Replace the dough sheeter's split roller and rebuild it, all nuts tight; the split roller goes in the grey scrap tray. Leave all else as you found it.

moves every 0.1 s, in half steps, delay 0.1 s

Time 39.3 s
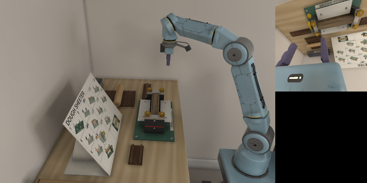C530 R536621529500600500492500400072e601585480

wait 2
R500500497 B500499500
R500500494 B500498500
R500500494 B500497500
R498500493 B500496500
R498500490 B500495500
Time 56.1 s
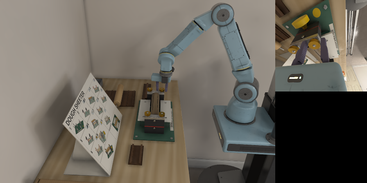C530 R535666540500600500593500464038e597561537

R488500486501606501500
R487500491500606500500
R485500492500608500500
R486500495501608501500
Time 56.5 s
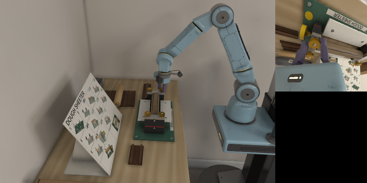C530 R533666537500600500539500408038e595561531

R483500498501610501500
R482500502500610500500
R483500506500614500500
R485500511500618500500
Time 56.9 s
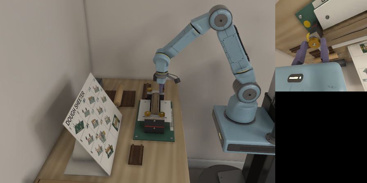C530 R529666537500600500457500410038e591562525

R488500513500618500500
R489500517500618500500
R494500516500618500500
R498500517500618500500
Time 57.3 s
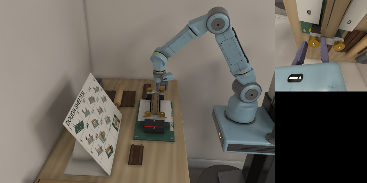C530 R527666540500600500402500478038e588563520

R502500518500618500500
R506500517500618500500
R512500514500616500500
R513500512500618500500
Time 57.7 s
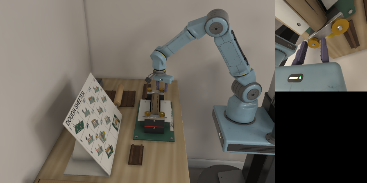C530 R527666544500600500422500563038e586565514

R516500509500616500500
R517500505501618499500
R518500501500616500500
R514502497500596500481
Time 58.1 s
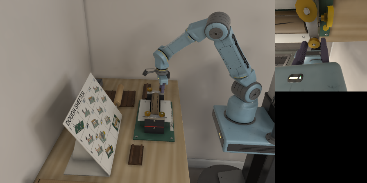C530 R531666546500600500500500600038e584567506

R507500493500554500500
R497500492500496500500
R491500498500436500500
R487500499500396500500
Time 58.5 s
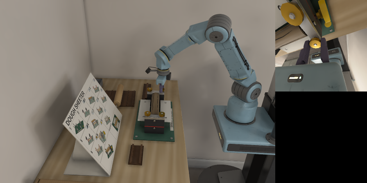C530 R532666545500600500523500597029e584568501

R487500496500382500500
R488500495500378500500
R490500493500380500500
R492500490500384500500
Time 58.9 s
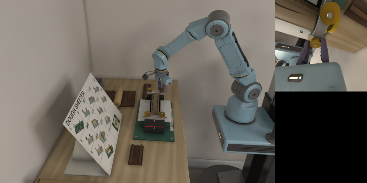C530 R529666544500600500439500579029e586565510

R495500490500384500500
R497500489500380500500
R499500489500382500500
R504500490500380500500
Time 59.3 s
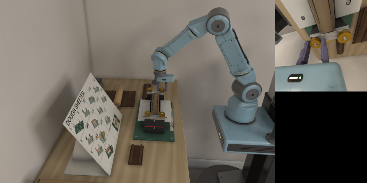C530 R528666541500600500400500503029e587564517

R505500491500380500500
R508500494500382500500
R510500495500380500500
R510500498500382500500
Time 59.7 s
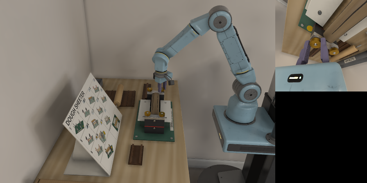C530 R529666538500600500436500423029e590562523

R510502501500386500500
R510502504500386500500
R510502507500386500500
R509502508500388500500
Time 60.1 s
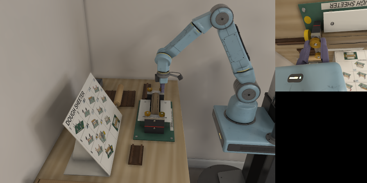C530 R532666537500600500517500402029e593561528

R506502511500392500500
R505502513499392499500
R503502514500390497500
R501502514500392500500
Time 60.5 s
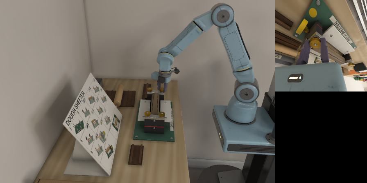C530 R534666539500600500584500445029e596561534

R499502516499390499500
R498502514499392499500
R495502514499394499500
R494502513499394499500
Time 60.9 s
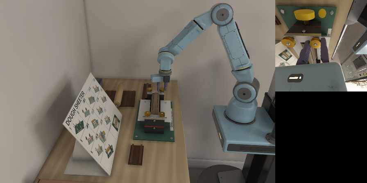C530 R535666542500600500597500525029e597561540

R491504510500394497500
R489504509500390497500
R490504508500402497500
R493504505500444497500
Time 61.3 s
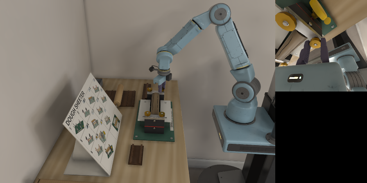C530 R533666544500600500549500587029e597563547

R499504501501482499500
hold
hold
R503504506500500500510
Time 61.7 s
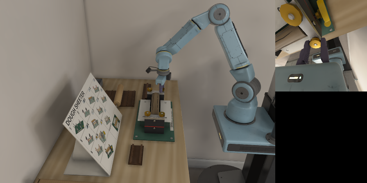C530 R532666544500600500534500594029e597564550

R505504510500508500509
R509502505501546499500
R511500494503586500500
R512498487501606501500
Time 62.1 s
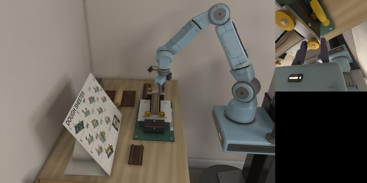C530 R533666545501600500556500583038e597564549

R511498485500606503500
R508500485501606501500
R504500484501606501500
R501500484501608501500
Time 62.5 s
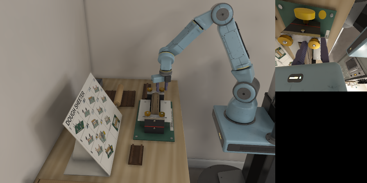C530 R536666542500600500599500517038e598561541

R498498485501608501500
R494498483500604500500
R489500485500606500500
R487500488501608501500
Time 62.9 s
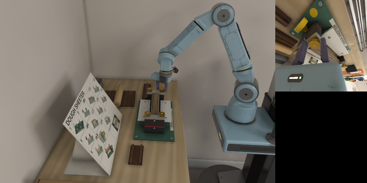C530 R535666538500600500580500440038e597560535

R487500491501606501500
R485500492500606500500
R483500498500608500500
R482500499501610501500
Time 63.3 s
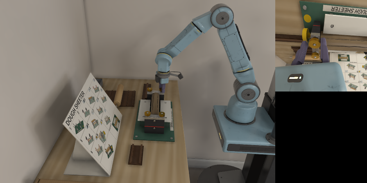C530 R532666536500600500511500401038e594561529

R483500504500614500500
R483500506500616500500
R486500512500616500500
R489500515500618500500
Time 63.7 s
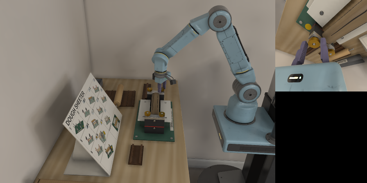C530 R528666538500600500431500428038e590562524

R492500517500616500500
R495502517500616500500
R501500517500616500500
R504500517500618500500
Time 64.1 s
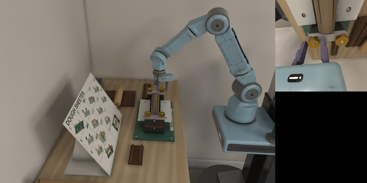C530 R526666541500600500400500509038e587564518

R508500515500618500500
R512500514501618499500
R515500511501616499500
R517500508500616500500
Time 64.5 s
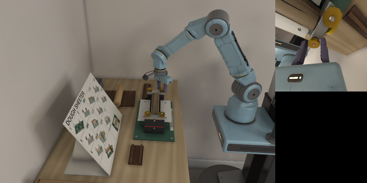C530 R528666545500600500446500584038e585565512

R519500503500614500500
R517500499500614500481
R511502494500580500500
R502500491
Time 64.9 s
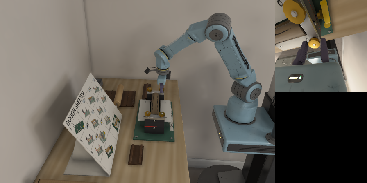C530 R532666545500600500528500596032e584567503

R496500499500470500500
R490500499500416500500
R486500498500388500500
R487500496500382500500
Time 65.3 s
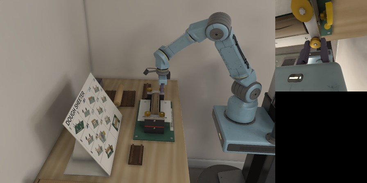C530 R531666545500600500494500600029e585567505

R488500495500382500500
R490500491500380500500
R492500490500382500500
R495500490500382500500
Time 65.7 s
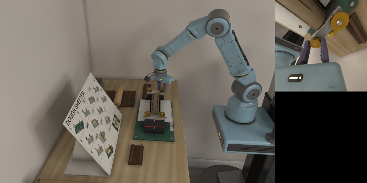C530 R528666543500600500418500557029e586565513

R499500489500382500500
R501500490500382500500
R504500490500384500500
R505500491500382500500
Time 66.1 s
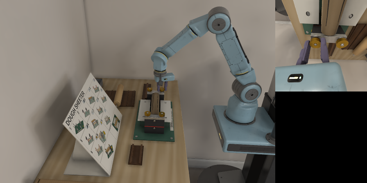C530 R528666540500600500404500471029e588563519

R508500494499382499500
R510500495499382499500
R511500499500386500500
R511500502500388500500
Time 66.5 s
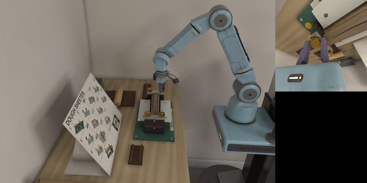C530 R530666537500600500463500407029e591562525

R512500505500388500500
R510500507500388500500
R509500511500390500500
R508502512500392500500
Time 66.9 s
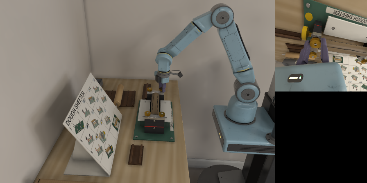C530 R533666538500600500545500411029e594561530

R505502513499392499500
R503502514499394499500
R501502514499394499500
R498502514499394499500
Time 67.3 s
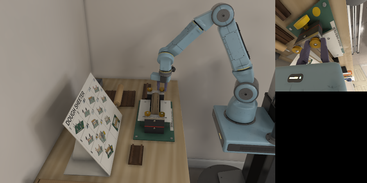C530 R535666540500600500596500473029e596560536

R496502516499396499500
R494500513500394497500
R492498512500392497500
R491496510500392497500
